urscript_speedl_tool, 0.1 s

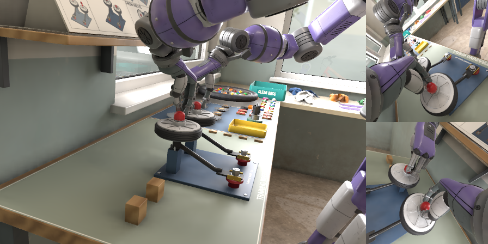R 60 183 859, 0 100 -1, -94 0 -35, 23, tips 15 27 125, 24 64 125, 6 64 126, -10 40 66. L 13 176 726, 0 100 2, -55 2 -83, 0, tips 7 -51 118, 24 -56 125, 6 -58 127, -10 -41 62. Base. Camera 349, 3 27 96, 99 -10 0

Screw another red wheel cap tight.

speedl(in_tool([0.000, 0.000, 0.000, 0.00, 0.00, 0.00]), a=5) # right
rq_move(203) # right
set_thumb([0.005, 0.041, -0.009]) # right
set_index([0.000, 0.000, 0.000]) # right
set_middle([0.000, -0.019, -0.002]) # right
set_ring([0.000, 0.000, 0.000]) # right
speedl(in_tool([0.000, 0.000, 0.000, 0.00, 0.00, 0.00]), a=5) # left
rq_move(255) # left
set_thumb([0.000, 0.000, 0.000]) # left
set_index([0.000, 0.000, 0.000]) # left
set_middle([0.000, 0.000, 0.000]) # left
set_ring([0.000, 0.000, 0.000]) # left
set_base([0.000, 0.000, 0.00])
